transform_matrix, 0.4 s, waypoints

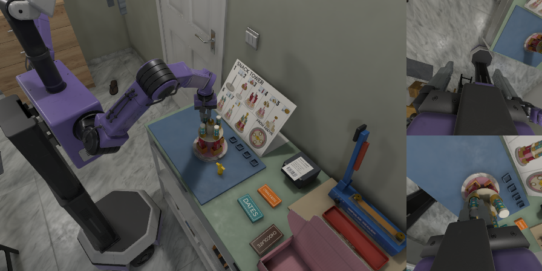R 511 -261 192, 0 0 -100, 79 -62 0, 21. L 443 226 543, 0 0 -100, 0 -100 0, 94. Base. Camera -56 -882 1056, 43 48 -76, 74 -67 0
right matrix: 0.617 0.787 0.002 0.511 0.787 -0.617 -0.001 -0.261 0.000 0.002 -1.000 0.192; gripper: 0.021
left matrix: 1.000 0.001 0.002 0.443 0.001 -1.000 0.000 0.226 0.002 0.000 -1.000 0.543; gripper: 0.094
base: 0.000 0.000 0.000

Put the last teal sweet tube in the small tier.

right matrix: 0.617 0.787 0.001 0.511 0.787 -0.617 0.000 -0.261 0.001 0.001 -1.000 0.194; gripper: 0.043
left matrix: 1.000 0.000 0.002 0.443 0.000 -1.000 0.000 0.226 0.002 0.000 -1.000 0.543
